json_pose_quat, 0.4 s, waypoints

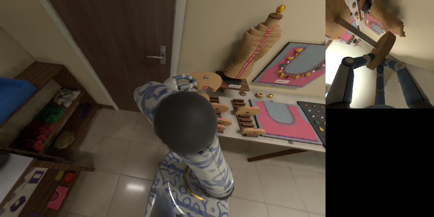R 407 166 377, 62 -78 -3, 9 4 99, 12, tips 0 -22 146, 1 7 145, -10 7 142. Base. Camera 5 175 742, 50 18 -85, 33 -94 0
{"arm": {"position": [0.407, 0.166, 0.377], "rotation": [0.670, 0.664, 0.269, 0.196], "gripper": 0.012, "thumb": [0.000, -0.022, 0.146], "index": [0.001, 0.007, 0.145], "middle": [-0.010, 0.007, 0.142]}, "base": [0.000, 0.000, 0.000]}

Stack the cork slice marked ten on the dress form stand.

{"arm": {"position": [0.407, 0.165, 0.377], "rotation": [0.669, 0.664, 0.269, 0.196], "gripper": 0.000, "thumb": [0.000, -0.015, 0.143], "index": [-0.005, 0.000, 0.140], "middle": [-0.004, 0.003, 0.139]}}
